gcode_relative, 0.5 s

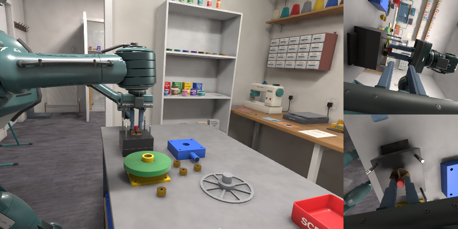R 461 9 98, 0 0 -100, 99 -15 0, 18. L 478 127 127, -15 -99 1, 1 1 100, 30. Base. Camera 203 -714 323, 48 85 -22, 88 -48 6

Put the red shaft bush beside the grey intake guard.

T1 G91 G1 X-0.1 Y-1.1 Z14.9 A0.0 B0.0 C0.0 S12.9
